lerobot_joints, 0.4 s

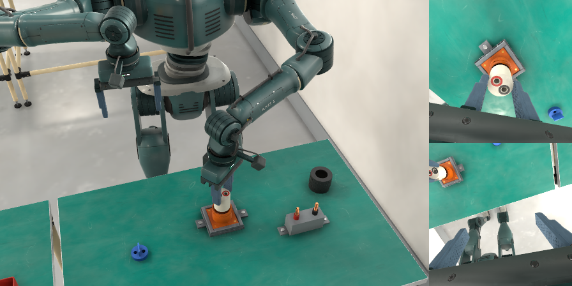R joints 108 48 -89 117 -72 97 -110, 378 -175 290, 0 0 -100, 0 -100 0, 110. L joints 88 10 -101 72 92 -79 108, 510 9 101, 0 0 -100, 71 -71 0, 39. Torso joints 458. Base. Camera 1252 -157 958, -72 14 -67, 20 98 -1
{"right_j1.pos": 108.5, "right_j2.pos": 48.5, "right_j3.pos": -89.0, "right_j4.pos": 117.3, "right_j5.pos": -72.2, "right_j6.pos": 97.4, "right_j7.pos": -109.9, "right_grip.pos": 100, "left_j1.pos": 87.7, "left_j2.pos": 9.6, "left_j3.pos": -100.7, "left_j4.pos": 72.3, "left_j5.pos": 91.5, "left_j6.pos": -78.8, "left_j7.pos": 107.8, "left_grip.pos": 35, "t1.pos": 457.8, "forward.pos": 0.0, "left.pos": 0.0, "turn_left.pos": 0.0}

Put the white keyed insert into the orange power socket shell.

{"right_j1.pos": 108.5, "right_j2.pos": 48.5, "right_j3.pos": -89.0, "right_j4.pos": 117.3, "right_j5.pos": -72.2, "right_j6.pos": 97.4, "right_j7.pos": -109.9, "right_grip.pos": 100, "left_j1.pos": 86.7, "left_j2.pos": 9.3, "left_j3.pos": -101.1, "left_j4.pos": 71.7, "left_j5.pos": 90.8, "left_j6.pos": -78.0, "left_j7.pos": 107.7, "left_grip.pos": 27, "t1.pos": 457.8, "forward.pos": 0.0, "left.pos": 0.0, "turn_left.pos": 0.0}
